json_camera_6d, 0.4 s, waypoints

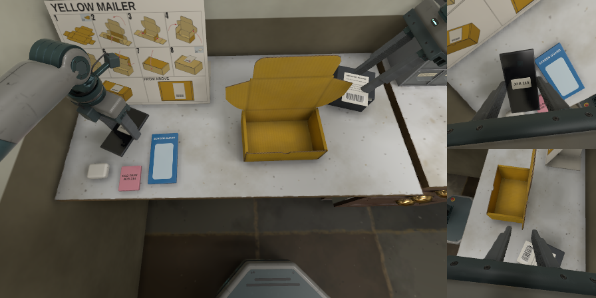R 353 -176 543, -45 40 80, -4 -90 43, 47. L -288 -56 630, 1 38 92, 91 37 -16, 72. Base. Camera 636, -1 -38 -92
{"right": {"position": [0.353, -0.176, 0.543], "rotation": [-0.890, -0.168, -0.424, -0.036, -0.901, 0.432], "gripper": 0.047}, "left": {"position": [-0.288, -0.056, 0.630], "rotation": [0.405, -0.847, 0.345, 0.914, 0.372, -0.161], "gripper": 0.072}, "base": [0.000, 0.000, 0.000]}

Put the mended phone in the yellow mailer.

{"right": {"position": [0.353, -0.176, 0.542], "rotation": [-0.890, -0.168, -0.424, -0.036, -0.902, 0.431], "gripper": 0.047}, "left": {"position": [-0.165, -0.049, 0.611], "rotation": [0.795, -0.565, 0.219, 0.606, 0.733, -0.308], "gripper": 0.061}, "base": [0.000, 0.000, 0.000]}
